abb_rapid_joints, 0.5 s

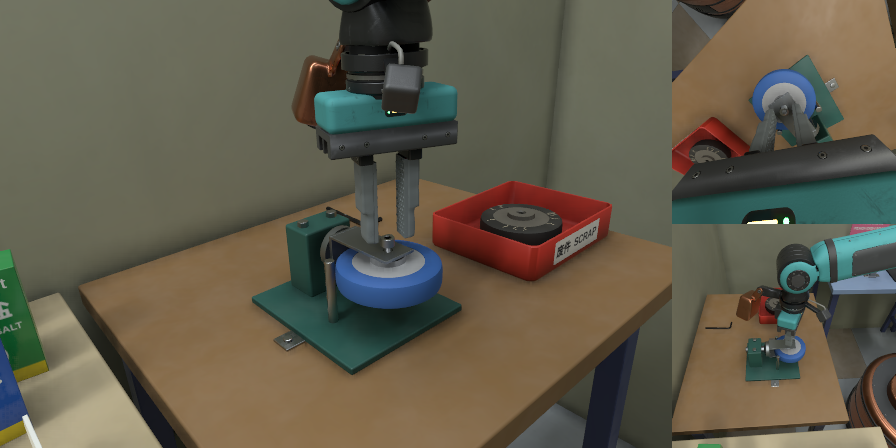R joints 0 5 99 1 76 22, 701 -1 110, -1 1 -100, 38 93 1, 24. Camera 382 297 296, 74 -55 -39, -62 -78 -6
MoveAbsJ [0.3,4.9,99.4,0.5,75.9,21.9], vmax, fine, tool0;
g_MoveTo 23.7;

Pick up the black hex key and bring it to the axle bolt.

MoveAbsJ [3.5,7.9,94.8,-2.7,64.4,12.2], vmax, fine, tool0;
